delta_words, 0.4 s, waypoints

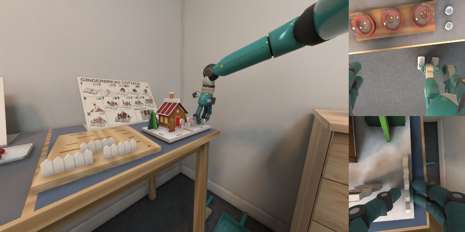R 140 129 590, -10 97 24, 73 -9 68, 17, tips 0 -17 145, 12 16 146, -12 17 147. L -416 -126 -57, 0 100 0, 83 0 56, 126, tips 0 75 145, 12 -74 147, -12 -74 147. Base. Head -34 10. Camera 171, 0 18 98, 100 0 0

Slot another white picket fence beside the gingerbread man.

R left 14 up 63 near 11 cw 4 open 1t500500500i500500500m500500500 L right 0 B500500500 E499501
